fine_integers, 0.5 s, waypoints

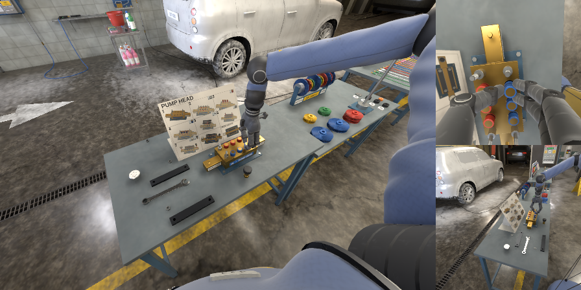R 660 -315 100, 0 0 -100, -99 -11 0, 14, tips 0 -18 176, 15 18 177, -15 19 177. Base. Head -15 46. Camera 134 -28 696, 67 -18 -72, -26 -97 0
66019,-31499,9995,-23351,20973,27,1402,0,-1801,17593,1517,1761,17730,-1517,1941,17746,0,0,0,-2608,8054

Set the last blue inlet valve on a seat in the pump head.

66085,-31546,9526,-23346,20969,28,5,0,-664,17169,1517,885,17427,-1517,1084,17415,-4,0,1,-2612,8048
